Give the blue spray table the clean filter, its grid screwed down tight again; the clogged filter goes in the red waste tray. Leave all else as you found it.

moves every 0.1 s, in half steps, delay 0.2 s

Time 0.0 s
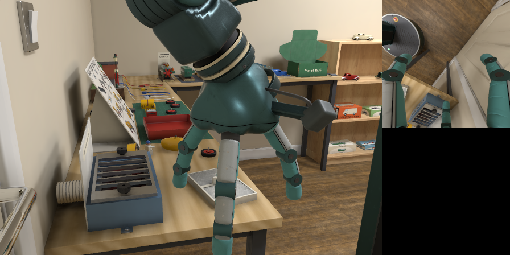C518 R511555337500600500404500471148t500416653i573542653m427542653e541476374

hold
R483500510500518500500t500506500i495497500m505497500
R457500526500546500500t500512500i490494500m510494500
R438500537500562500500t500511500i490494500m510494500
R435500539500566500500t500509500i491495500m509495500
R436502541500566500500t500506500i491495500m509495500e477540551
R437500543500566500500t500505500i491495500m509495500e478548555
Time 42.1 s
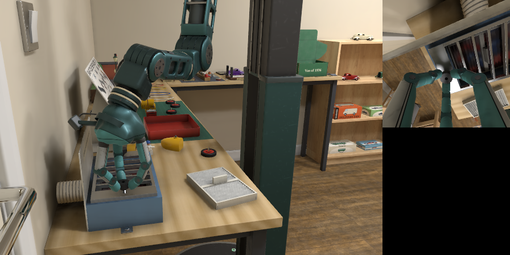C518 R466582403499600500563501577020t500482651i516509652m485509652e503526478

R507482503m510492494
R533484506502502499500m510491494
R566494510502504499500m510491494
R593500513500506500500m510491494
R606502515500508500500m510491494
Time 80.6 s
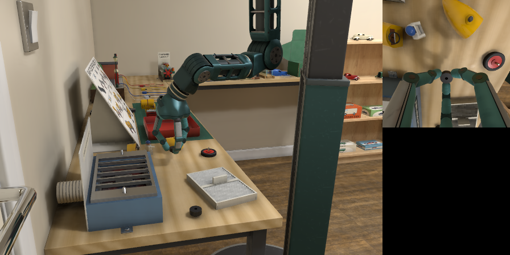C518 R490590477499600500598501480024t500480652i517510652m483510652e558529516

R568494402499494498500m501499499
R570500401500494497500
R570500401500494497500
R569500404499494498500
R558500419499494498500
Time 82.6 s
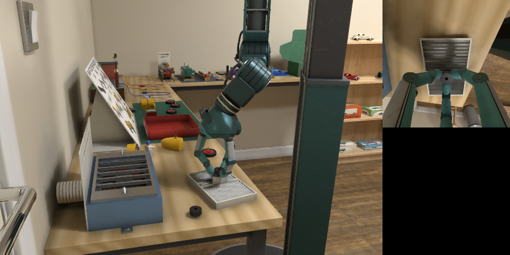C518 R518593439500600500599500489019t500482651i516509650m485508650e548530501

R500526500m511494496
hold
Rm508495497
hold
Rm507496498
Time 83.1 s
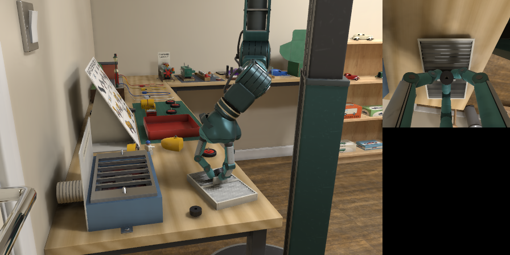C518 R518595438500600500599500489017t500482650i517510651m489506647e548530501

hold
hold
hold
R493496505502502499500
R481482508502504499500
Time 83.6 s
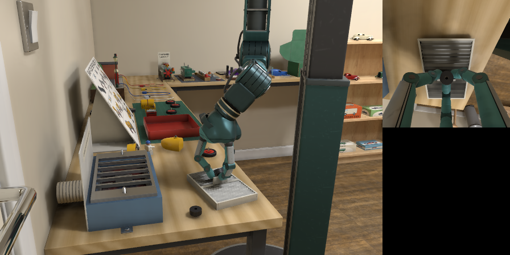C518 R518595438500600499599500489017t500482650i516510651m489507648e548530501

R452482519503512500500i487491493
R429486528501518502500i487491493
R420494535500520500500i487491493m508495495
R420500535500520500500i487491493
R434508528501518502500i487491493
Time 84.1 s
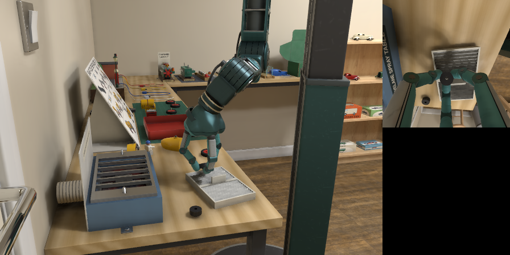C518 R504592444501600500597499478017t500482650i516509651m488507649e547530501

R454516518501512502500i487490493
R479520508i487490493
R495520503i487490493
R501514502i487490493
Ri487490493
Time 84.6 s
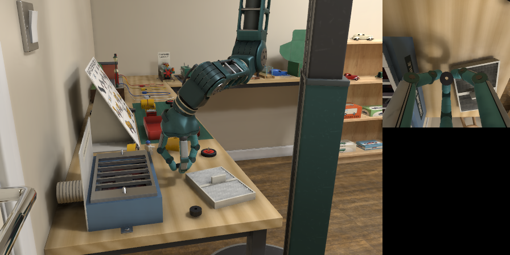C518 R494596449501600500595499469017t500482650i516509651m488507649e544530499

Ri487490493
Ri488490493m508495495
Ri488490492m508495495
Ri488489492m508495495
R498498514503502500500i488489493m508495496
R490498541510502503500i488489493m508494495
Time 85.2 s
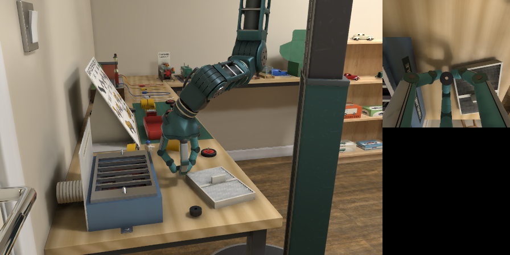C518 R494596449500600501595500469017t500482650i516509651m488507649e544530499

R484498568518500504500i488489493m508494495
R482498584526500506500i488489493m508494495
R481498590526500506500i488489493m508494495
R477498592522500507500i488489493m508494495
R480506583513500505500i488489493m508494495
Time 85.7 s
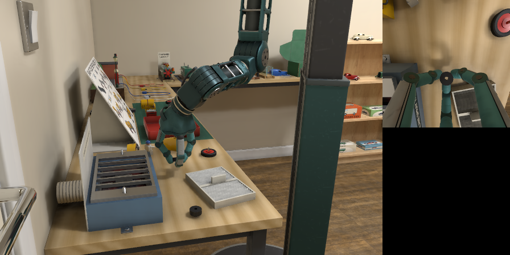C518 R490596467497598517595509469017t500482650i516509651m488507649e547530504

R488518563507500503500i488489493m508494495
R492526537i488489493m508494495
R496526515i489488493m508494495
R500520503i489488493m508494495
Ri489488493m508494495
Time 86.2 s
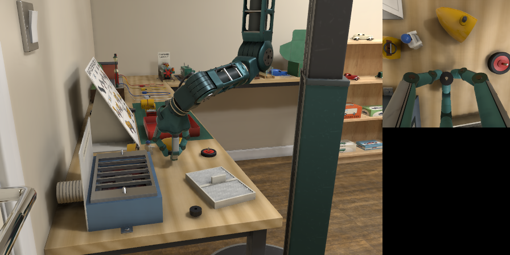C518 R487600482495597524595512470017t500482650i516509651m488507649e550530509

Ri489488493m508494495
Ri489488493m508494495
Ri489488493m508494495
Ri489488493m508494495
Ri489488493m508494495
R497500500i489488493m507494495
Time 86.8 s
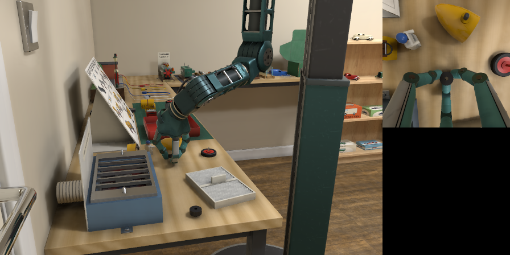C518 R487601481494597524594513470017t500482650i516509651m488507649e550530509

Ri489488493m507494495
Ri489488493m507494495
Ri489488493m507494496
Ri489488493m507494496
Rt500507497i491491495m505496497
R500498497t500502499i497497499m502498499
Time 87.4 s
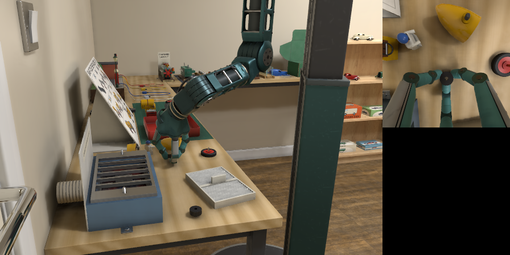C518 R486602481494597524594513470017t500482650i516509651m488507649e550530509

Rt500499500i501500500m499500500
R499498496t500499500
R500498497t500498500i501501500m498501500
R500498497t500498500i501501500m498501500
R500498497t500494500i505503500m493504501
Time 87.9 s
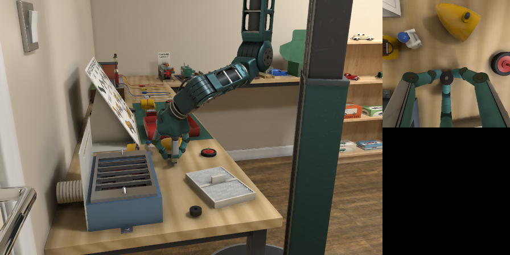C518 R486601481494597524594513470021t500480651i518510651m487508649e550530508

R500496497t500492501i507504501m490505502
Rm491505502
R500496500t500496501m493504502
R500494500499500498500t500498501
R501488502493500497500i501501500
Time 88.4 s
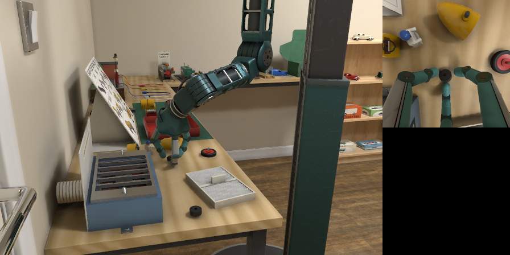C518 R486600480494597524594513470038t500472652i525514652m478513651e550530508

R501482504488500497500
R499474506480500497500
R499472508477500495500
R497474507477500495500
R497478507479500495500
